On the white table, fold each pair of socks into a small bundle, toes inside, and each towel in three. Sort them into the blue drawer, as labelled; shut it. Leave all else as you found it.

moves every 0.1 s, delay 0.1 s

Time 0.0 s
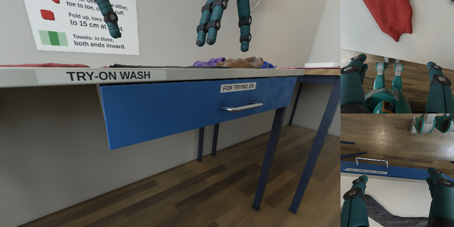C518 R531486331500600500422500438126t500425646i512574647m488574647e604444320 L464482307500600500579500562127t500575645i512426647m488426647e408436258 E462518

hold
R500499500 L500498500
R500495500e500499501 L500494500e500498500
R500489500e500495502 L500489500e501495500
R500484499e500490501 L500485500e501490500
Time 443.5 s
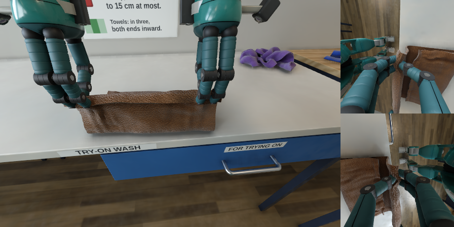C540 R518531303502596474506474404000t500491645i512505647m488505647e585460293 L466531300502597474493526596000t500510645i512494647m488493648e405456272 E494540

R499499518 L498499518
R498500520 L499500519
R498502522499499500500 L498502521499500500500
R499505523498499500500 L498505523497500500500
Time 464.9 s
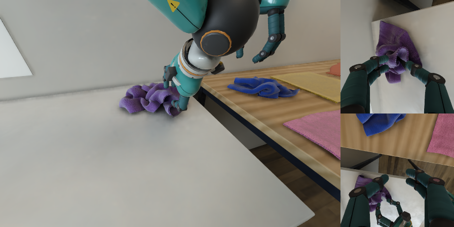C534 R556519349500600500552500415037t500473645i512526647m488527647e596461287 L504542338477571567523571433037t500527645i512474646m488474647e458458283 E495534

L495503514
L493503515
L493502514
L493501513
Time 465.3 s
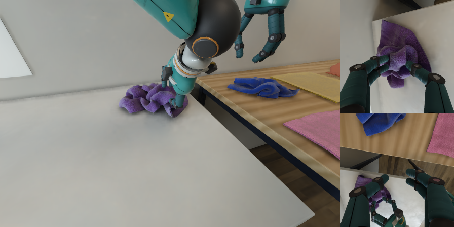C534 R556519349500600500552500415037t500473645i512526647m488527647e596461287 L502544345477571567523571433037t500527645i512474646m488474647e457460283 E495534

L494500512
L495501510
L496501508
L498501505
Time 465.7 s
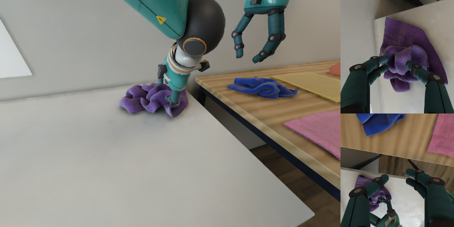C534 R556519349500600500552500415037t500473645i512526647m488527647e596461287 L500544349477571567523571433037t500527645i512474646m488474647e456461283 E495534

hold
hold
hold
L501500499t500495500i500505500m500505500
hold
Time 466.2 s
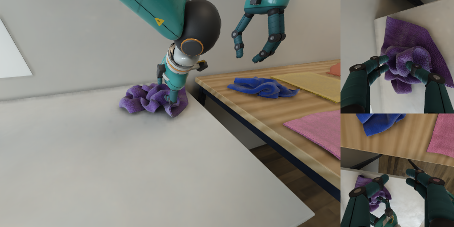C534 R556519349500600500552500415037t500473645i512526647m488527647e596461287 L499544350477571567523571433037t500527645i512474646m488474647e456462283 E495534

L500500499t500495500m500505500
L500501499t500495500i500505500m500505500
L500501499t500495500i500505500m500505500
L501501499t500495500m500505500
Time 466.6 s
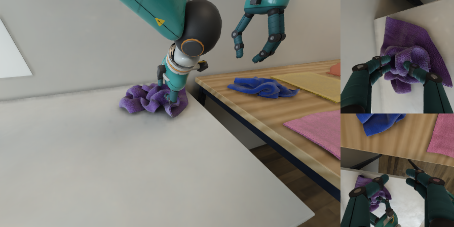C534 R556519349500600500552500415037t500473645i512526647m488527647e596461287 L499544350477571567523571433024t500521645i512479646m488480647e456462283 E495534

Lt500495500i500505500m500505500
Lt500495500i500505500m500505500
L500501500t500495500m500505500
Lt500495500i500505500m500505500
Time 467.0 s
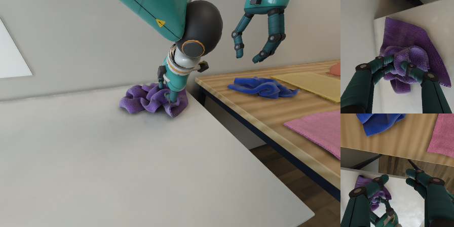C534 R556519349500600500552500415037t500473645i512526647m488527647e596461287 L500545349477571567523571433013t500515645i512485646m488486647e456462283 E495534

Lt500495500i500505500m500505500
Lt500495500i500505500m500505500
Lt500495500i500505500m500505500
Lt500495500i500505500m500506500
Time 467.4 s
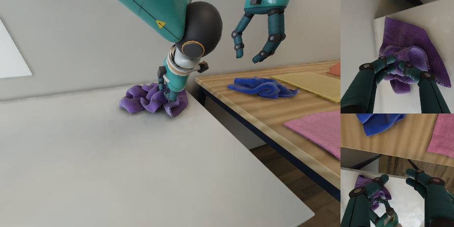C534 R556519349500600500552500415037t500473645i512526647m488527647e596461287 L500545349477571567523571433001t500509646i512491647m488491647e456462283 E495534

Lt500495500i500505500m500506500
Lt500494500i500505500m500507499
Lt500494499i500505500m500508498
Lt500497499i500505500m500505498
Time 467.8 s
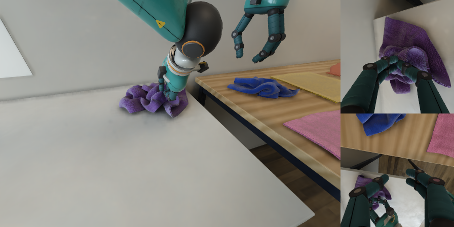C534 R556519349500600500552500415037t500473645i512526647m488527647e596461287 L500545349477571567523571433000t500507647i512495647m488492649e456462283 E495534

Lt500488494i500507497m500513495
Lt500479488i500514492m500520490
L500499499t500476486i500515491m500523489
L501498498t500488492i500504496m500512493
L502497497t500512499i500488500m500488499
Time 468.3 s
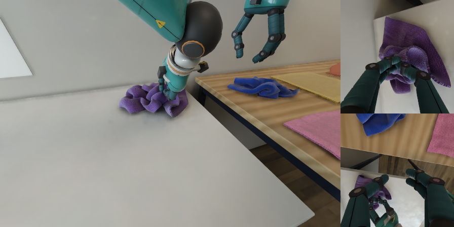C534 R556519349500600500552500415037t500473645i512526647m488527647e596461287 L500545349477571567523571433000t500501644i512499646m488499646e456461283 E495534

L502496496t500524501i500474501m500476501
L502495495t500528502m500479501
L503495494t500521502i500480501m500480501
L503495493
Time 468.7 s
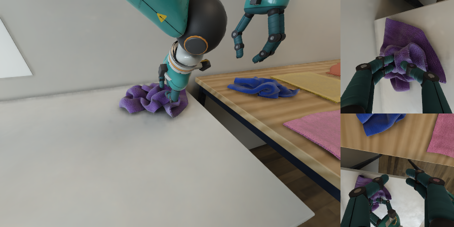C534 R556519349500600500552500415037t500473645i512526647m488527647e596461287 L501543347477571567523571433030t500524645i512477647m488479647e456460283 E495534

L504496492
L504497492
L504498492
L504498491
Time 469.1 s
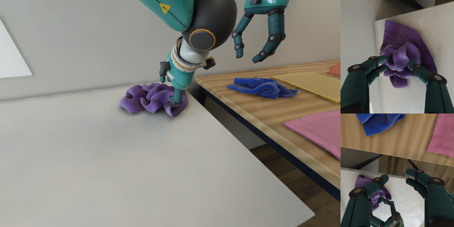C534 R556519349500600500552500415037t500473645i512526647m488527647e596461287 L502541344477571567523571433044t500531646i512470647m488470647e457458283 E495534

L504498492
L503499493
L503500494
L502500495
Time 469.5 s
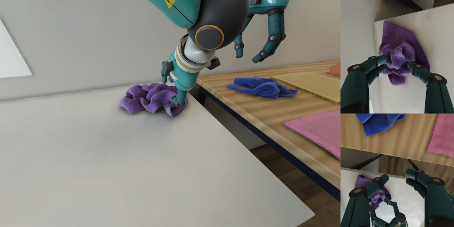C534 R556519349500600500552500415037t500473645i512526647m488527647e596461287 L504541340477571567523571433044t500531646i512470647m488470647e458457283 E495534

hold
L501500499
hold
L500500500
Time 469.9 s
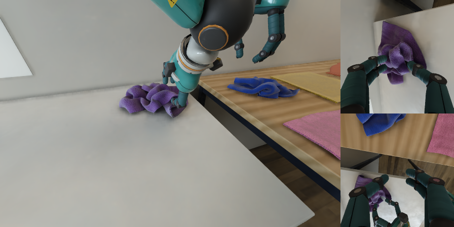C534 R556519349500600500552500415037t500473645i512526647m488527647e596461287 L504541339477571567523571433044t500531646i512470647m488470647e458457283 E495534

hold
hold
hold
L499500500
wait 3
R498500500 L499497500499496499500t500497499i500501500m500503499
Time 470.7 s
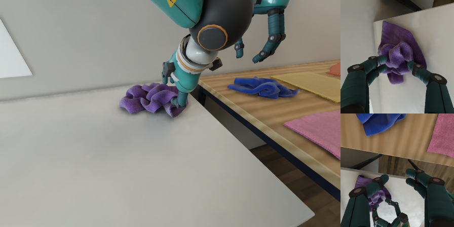C534 R556519349500600500552500415037t500473645i512526647m488527647e596461287 L504541339477571567523571433044t500531646i512470647m488470647e458457283 E495534

R497500499500501500500 L497494500497493498500t500491498i500506499m500508498
R496500499 L497493500496493498500t500497500i500502500m500503500
R496501499500501500500 L496494500496492497500t500491498i500508499m500507499
R496501500500501500500 L496494500497492497500t500502501i500501501m500499501
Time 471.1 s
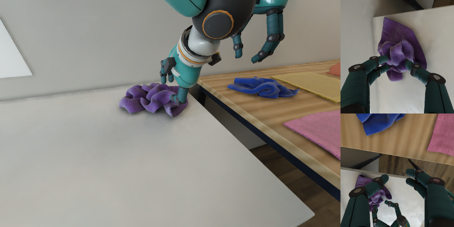C534 R555519349500600500551500414037t500473645i512526647m488527647e596462287 L503538339473574562531567433035t500526645i512473646m488474646e457456283 E495534

R497501499500501500500 L496494500496492497500
R496500499500501500500 L496493500496491497500
R496500499500502500500 L495493500496491497500i500499500
R496500500 L496494500496491497500
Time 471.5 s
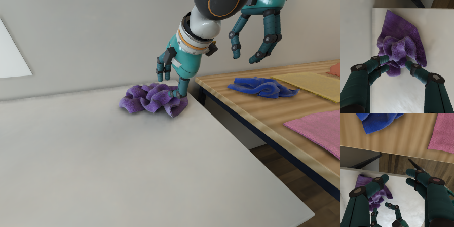C534 R553519348500600500550500413037t500473645i512526647m488527647e595462288 L501536339469579553543562434036t500527645i512474647m488474647e456455283 E495534

R496501500500501500500 L495494500495491497500
R496501499500501500500 L495494500495490497500
R495501499500501500500 L495494501496490497500
R495500499500502500500 L495495500495490497500
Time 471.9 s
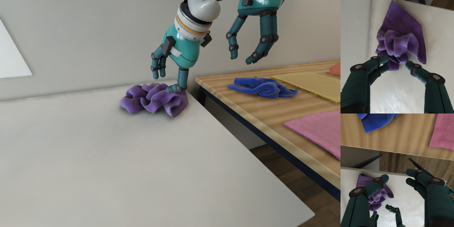C534 R551519348500600500548500412037t500473645i512526647m488527647e594462288 L499533339466584543555555437036t500527645i512474647m488474647e456455283 E495534

R495500499 L495495500495489496500
R495501499500501500500 L494496500495489496500
R495501499500502500500 L494497501495488496500
R495501499 L493498501496487496500
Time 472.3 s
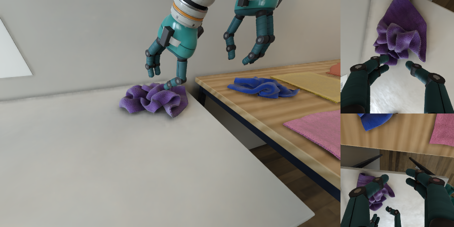C534 R549520348500600500546500411037t500473645i512526647m488527647e593462288 L496531338465589531568547443036t500527645i512474647m488474647e456456283 E495534

R494501500500501500500 L494499500497487496500
R494501500501501500500 L493500500499486495500
R495501499501502501500 L493500501500486495500
R495501499 L492500501500485495500
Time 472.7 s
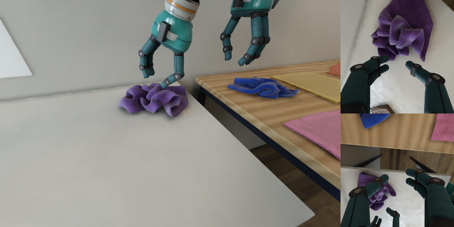C534 R546520348500600501544501410037t500473645i512526647m488527647e592463289 L494531338467592521581539457036t500527645i512474647m488474647e454458283 E495534

R495501499500502500500 L492500500500484495500
R494501499501502500500 L491500500500484495500
R493501499501502500500 L490500501500484495500
R494501500 L491500501500484495500
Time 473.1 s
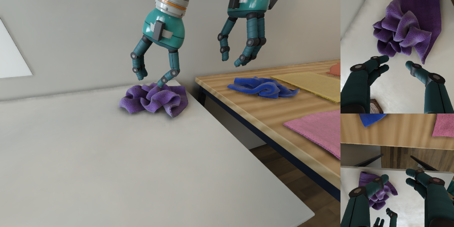C534 R544520347500600502541502409037t500473645i512526647m488527647e591463289 L490531338470595512593532480036t500527645i512474647m488474647e451459284 E495534

R494501500500502501500 L491500502501483495500
R494501499501502501500 L491501501501483495500
R493502499501502500500 L490501501500483494500
R493502499501502500500 L490501501500482494500
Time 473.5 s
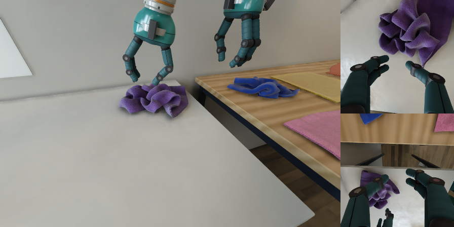C534 R541521347499600503539503408037t500473645i512526647m488527647e590463290 L486531339475596507597525502036t500527645i512474647m488474647e447460284 E495534

R493501500500502500500 L490500502500482494500
R494501500500502500500 L491500501500483495500
R494501500501502500500 L492501501500483495500
R494502499 L492501501500483495500
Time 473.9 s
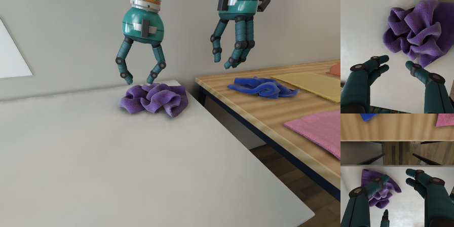C534 R538522347499600503536503407037t500473645i512526647m488527647e589464290 L482531339482598501595517527036t500527645i512474647m488474647e443461284 E495534

R493502499501502501500 L492501501500483494500
R493502499 L493501501501483494500
R493502500500502500500 L493501501501483495500
R493502500501502500500 L494501500500483495500
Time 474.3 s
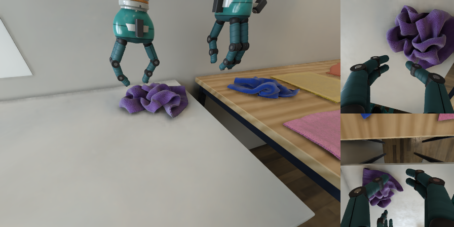C534 R535522346498600504534505406037t500473645i512526647m488527647e587464291 L479532340490600498585509551036t500527645i512474647m488474647e437461283 E495534

R493501500501502500500 L495501500500483496500
R494501499501502500500 L496502500501484498500
R494502500501503500500 L496503500501484499500
R493502500501503501500 L496504500501484500500
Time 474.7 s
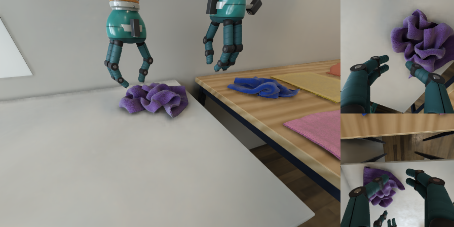C534 R533523346499600506531506405037t500473645i512526647m488527647e586465291 L477532340496600497570505571036t500527645i512474647m488474647e433462283 E495534

R493502500500503501500 L497504501501485500500
R493502500500502500500 L497504501501485499500
R494502500501502500500e496497501 L497505500501485499500
R494502500501502500500 L497505500501486500500
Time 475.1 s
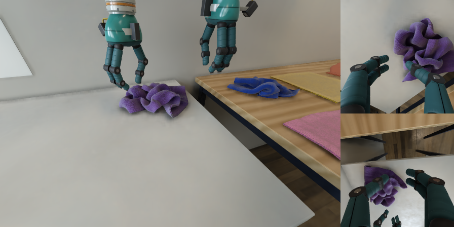C534 R529524346498600506527507404037t500473645i512526647m488527647e584465291 L476534340498600498552503586036t500527645i512474647m488474647e432463283 E495534

R494501499501502500500 L497505500501487500500
R494503499501503500500 L497506500500487500500
R494503500 L497506500500487500500
R494502500500502500500 L498506500501488500500
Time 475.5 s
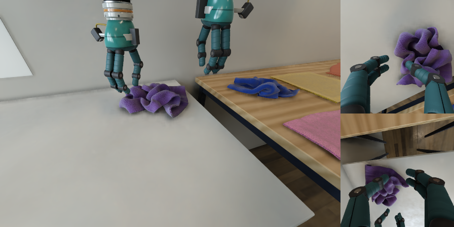C534 R527525346498600508523508403037t500473645i512526647m488527647e583465292 L475537340498600498533503594036t500527645i512474647m488474647e431464283 E495534

R494501500500502500500 L498506500501489500500e498499500
R494501500501502500500 L499506500501489499500e499499500
R495502500501502500500 L499506500501489499500
R495502500 L498505500501489500500
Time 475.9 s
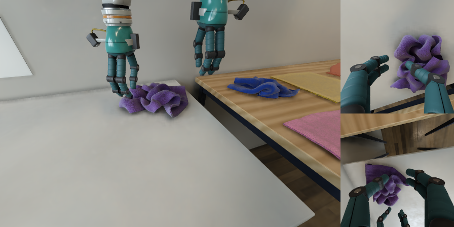C534 R524525346499600509521509403037t500473645i512526647m488527647e581465292 L474539340499600499516501599036t500527645i512474647m488474647e430464282 E495534

R495503500500502501500 L498506500500490500500
R495502500 L499506501500491500500
R496501500501501500500 L500506500500491500500
R496501500501502500500 L500505500501490500500
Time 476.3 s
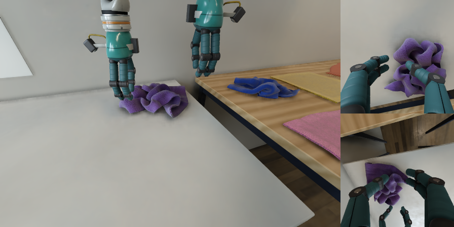C534 R522527346498600509518509402037t500473645i512526647m488527647e579466292 L473542340499600499502501600036t500527645i512474647m488474647e430465282 E495534

R495501500 L499505500501491500500
R495502500500501500500 L499505500501491500500
R495502500500501500500 L499505500500492500500
L500503500500495500500
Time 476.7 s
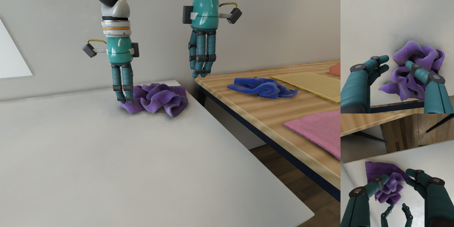C534 R520527346498599510516510402037t500473645i512526647m488527647e578466293 L473544340499600500487500599036t500527645i512474647m488474647e430466282 E495534

L500501500
hold
hold
L500503498
L500507497500500499500
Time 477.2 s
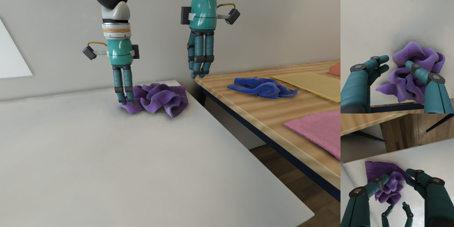C534 R520527346498599510516510402037t500473645i512526647m488527647e578466293 L473545340499600500485500599036t500527645i512474647m488474647e430466282 E495534

L500511496
L500513496
L500514497
L501513498
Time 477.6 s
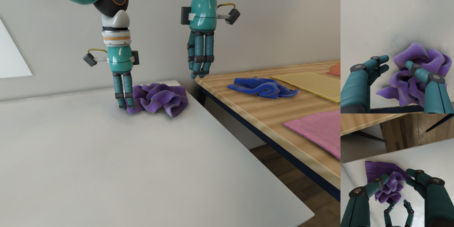C534 R520527346498599510516510402037t500473645i512526647m488527647e578466293 L473550338500600500485500599036t500527645i512474647m488474647e429469282 E495534

L501511499
L500510500
hold
hold
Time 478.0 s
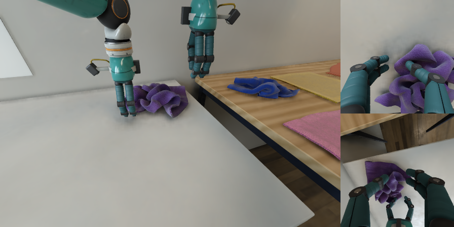C534 R520527346498599510516510402037t500473645i512526647m488527647e578466293 L473554338500600500485500599036t500527645i512474647m488474647e429471282 E495534

L500500500
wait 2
L500501500
L500502500
L500503500
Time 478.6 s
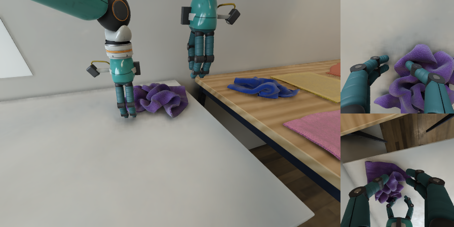C534 R520527346498599510516510402037t500473645i512526647m488527647e578466293 L473554338500600500485500599036t500527645i512474647m488474647e429471282 E495534

hold
L500502500
hold
L500503500
hold
Lt500502501
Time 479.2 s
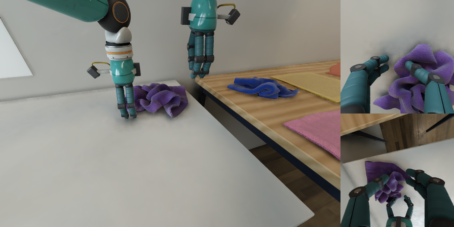C534 R520527346498599510516510402037t500473645i512526647m488527647e578467293 L473555338500600501485499599036t500526645i512474647m488474647e430472282 E495534

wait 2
L500502500t500496501i500505500m500506500
L499502502t500496500
L499502503t500495500i500505500
L500503502t500495500i500505500m500506500
L500502502t500496500i500505500m500506500
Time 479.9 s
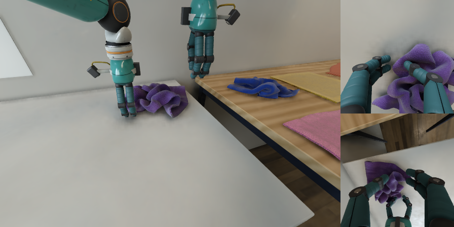C534 R520527346498599510516510402037t500473645i512526647m488527647e578467293 L473555339500600501485499599026t500522645i512479647m488479647e430472282 E495534

L499502502t500496500i500505500
L499503502t500496500i500505500m500506500
L499503502t500496501i500505500m500506500
L499503502t500496501i500505500m500506500
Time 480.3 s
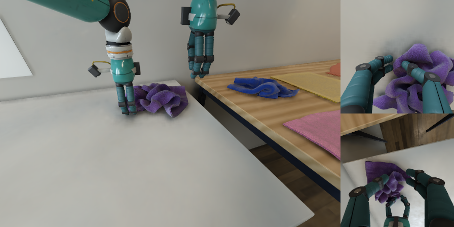C534 R520527346498599510516510402037t500473645i512526647m488527647e578466293 L473555341500600501485499599016t500517645i512484647m488485647e431473282 E495534

L499503502t500496501i500505500m500507500
L499503502t500495500i500506500m500507499
L499503503t500495500i500506500m500508499
Lt500494500i500506500m500508499
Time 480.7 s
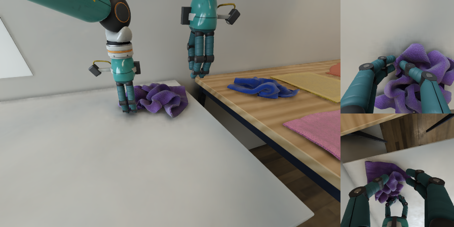C534 R520527346498599510516510402037t500473645i512526647m488527647e578467293 L473555342500600501485499599006t500512646i512489647m488490648e433473283 E495534

Li500506500
Lt500499499i500507499m500509498
Lt500497499i500503499m500505498
Lt500487495i500509496m500512495
